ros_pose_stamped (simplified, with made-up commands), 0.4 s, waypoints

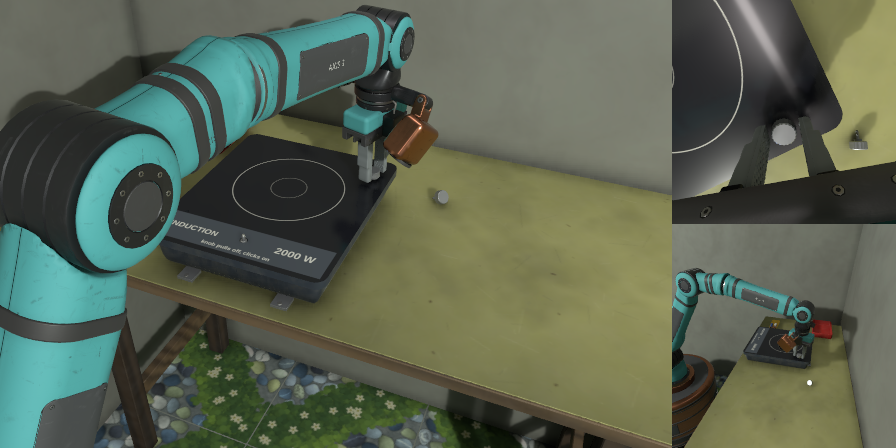R 868 234 78, 0 0 -100, 99 10 0, 31. Base. Camera 175 -365 639, 57 56 -59, 71 -70 1
pose: {position: {x: 0.8681, y: 0.2340, z: 0.0785}, orientation: {x: 0.670, y: 0.743, z: 0.002, w: 0.002}}
gripper: {position: 0.0314}
base: {forward: 0.0000, left: 0.0000, turn_left: 0.000}

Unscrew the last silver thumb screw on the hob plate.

pose: {position: {x: 0.8680, y: 0.2338, z: 0.0786}, orientation: {x: 0.765, y: 0.643, z: 0.001, w: 0.002}}
gripper: {position: 0.0004}
base: {forward: 0.0012, left: 0.0002, turn_left: 0.000}
